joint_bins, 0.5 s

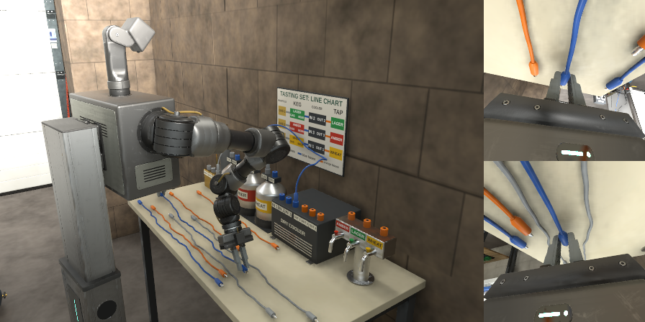R joints 79 3 -141 114 -71 -16 126, 304 -257 34, -8 -47 -88, 98 -20 1, 15. L joints 76 49 -123 92 -63 -34 40, 445 517 33, 9 46 -88, -99 16 -2, 15. Torso joints 850. Base. Camera -467 -1131 785, 63 71 -30, 74 -67 -2

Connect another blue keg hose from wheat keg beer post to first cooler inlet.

184 190 145 192 139 104 136 1 167 156 160 161 111 168 155 1 129 128 128 128
